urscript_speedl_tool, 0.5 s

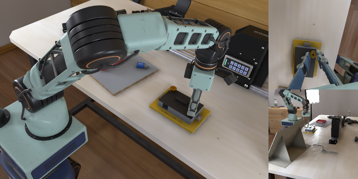R 220 612 583, 0 100 1, -31 1 -95, 24. Base. Camera 697, 2 68 73, 100 -4 0

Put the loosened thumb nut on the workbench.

speedl(in_tool([0.016, 0.005, -0.040, -0.01, 0.00, 0.84]), a=5)
rq_move(255)
set_base([0.000, 0.000, 0.000])
